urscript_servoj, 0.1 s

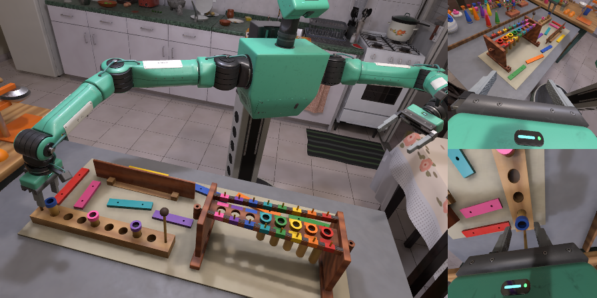R joints 83 93 -94 61 -92 80 -91, 359 -887 127, -7 -12 -99, 87 -50 0, 50. L joints 99 64 -88 109 135 -58 -49, 544 186 358, 6 -81 -59, -100 -7 0, 110. Torso joints 616. Base. Camera 1070 -603 811, -75 29 -60, 29 95 10
servoj([1.4545, 1.6146, -1.6467, 1.0626, -1.6113, 1.4033, -1.5877]) # right
rq_move(140) # right
servoj([1.7281, 1.1239, -1.5371, 1.9085, 2.3601, -1.0139, -0.8555]) # left
rq_move(0) # left
set_torso([0.616])
set_base([0.000, 0.000, 0.0000])

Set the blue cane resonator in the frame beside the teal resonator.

servoj([1.4271, 1.6085, -1.6670, 1.0585, -1.5873, 1.3632, -1.5918]) # right
set_base([0.000, 0.000, 0.0003])
